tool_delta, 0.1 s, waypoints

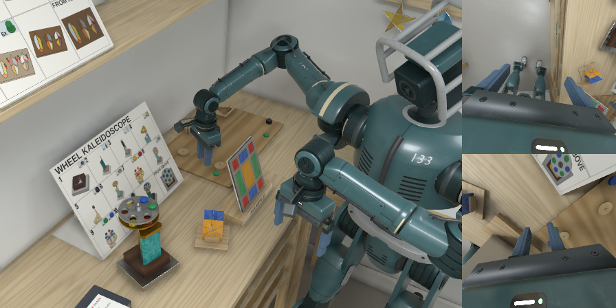R -23 1010 1333, 0 100 0, -54 0 84, 33. L 199 807 809, 0 100 0, -69 0 72, 110. Base. Camera 1145, 4 60 80, 100 -6 0

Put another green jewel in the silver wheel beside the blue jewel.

R459523536499500486500 L500500499 B500500500
